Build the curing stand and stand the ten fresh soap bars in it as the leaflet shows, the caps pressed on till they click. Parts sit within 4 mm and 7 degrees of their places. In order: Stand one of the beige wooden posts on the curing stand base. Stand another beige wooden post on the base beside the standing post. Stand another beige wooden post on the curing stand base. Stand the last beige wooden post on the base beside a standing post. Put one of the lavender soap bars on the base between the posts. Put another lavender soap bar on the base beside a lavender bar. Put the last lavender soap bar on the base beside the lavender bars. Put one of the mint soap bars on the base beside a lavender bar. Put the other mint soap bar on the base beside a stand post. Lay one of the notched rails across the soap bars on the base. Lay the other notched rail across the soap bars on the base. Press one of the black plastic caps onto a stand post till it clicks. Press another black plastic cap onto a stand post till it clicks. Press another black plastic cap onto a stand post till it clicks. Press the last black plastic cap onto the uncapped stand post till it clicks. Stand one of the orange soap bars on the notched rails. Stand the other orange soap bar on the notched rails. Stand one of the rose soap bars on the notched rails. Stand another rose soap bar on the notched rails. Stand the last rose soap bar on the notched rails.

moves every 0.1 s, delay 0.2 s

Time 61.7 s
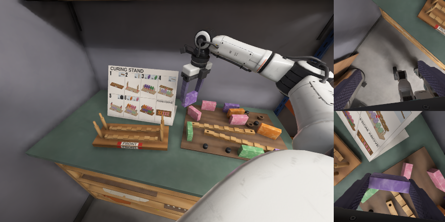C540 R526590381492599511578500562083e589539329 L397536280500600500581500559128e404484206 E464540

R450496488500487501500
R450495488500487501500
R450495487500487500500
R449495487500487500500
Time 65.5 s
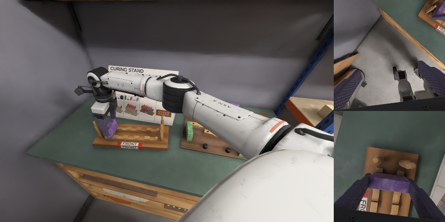C540 R431618356486599501505500600083e508549324 L397536280500600500581500559128e404484206 E464540

hold
hold
R500493500
R500482500
R503470501
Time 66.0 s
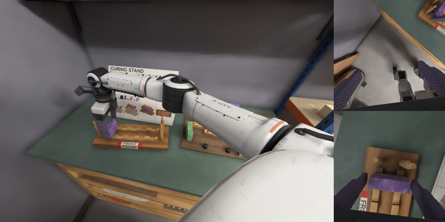C540 R431618356486599501505500600098e508549323 L397536280500600500581500559128e404484206 E464540

R508459502500502500500
R518460506500506500510
R533469510500510501500
R544482513500512501500
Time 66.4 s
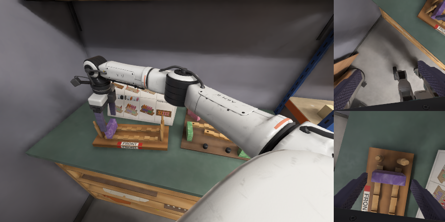C540 R433605357486599501506499600098e511543326 L397536280500600500581500559128e404484206 E464540

R549492514499514501500
R550499514499515501500
R550503515500515501500
R550505515500514501500
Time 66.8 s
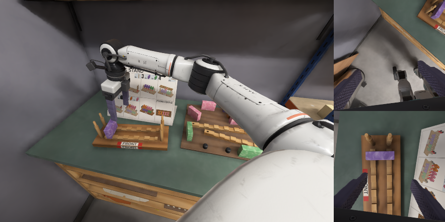C540 R450596362484599505524499597098e531540335 L397536280500600500581500559128e404484206 E464540

R551505515499514500500
R551505515499515500500
R550505514500515501500
R550505515500514501500
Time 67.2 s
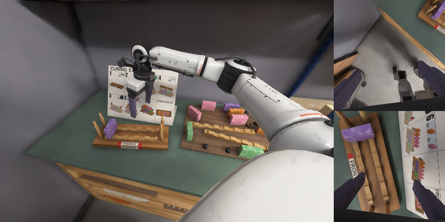C540 R472597369484598509545499589108e553542338 L397536280500600500581500559128e404484206 E464540

R550504515500514500500
R550505515500515500500e537497490
R550505515501515500500
R551504514501514500500
